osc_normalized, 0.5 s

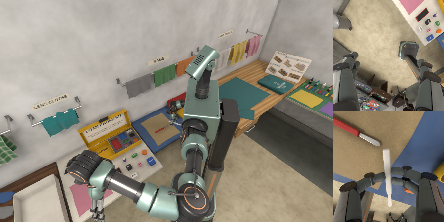R 261 -408 829, -1 0 -100, -25 -97 0, 10, tips 0 -14 129, 12 12 130, -12 12 130. L 373 520 1396, 0 0 -100, 0 -100 0, 126, tips 0 75 145, 12 -74 147, -12 -74 147. Base. Camera 88 717 2072, 15 -71 -69, -98 -18 -3

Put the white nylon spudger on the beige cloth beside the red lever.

[0.229, 0.163, 0.010, -0.004, -0.011, 0.530, 1.00, 0.000, 0.000, 0.000, 0.000, 0.000, 0.000, 0.000, 0.000, 0.000, 0.002, 0.002, -0.001, 0.000, 0.000, 0.000, -1.00, 0.000, 0.000, 0.000, 0.000, 0.000, 0.000, 0.000, 0.000, 0.000, 0.000, 0.000, 0.000]
